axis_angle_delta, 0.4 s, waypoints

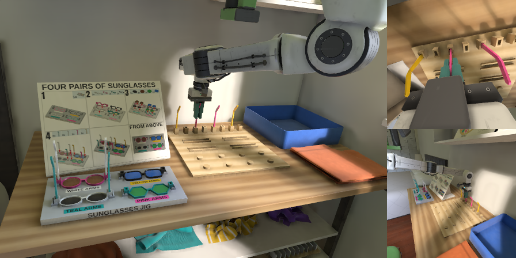R 968 112 100, 2 0 -100, 12 -99 0, 8. Base. Camera -172 419 508, 90 -23 -37, -21 -97 9

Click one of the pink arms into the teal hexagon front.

position: -2.8 0.7 3.6; gripper: 0.0
base: 0.0 0.0 0.0
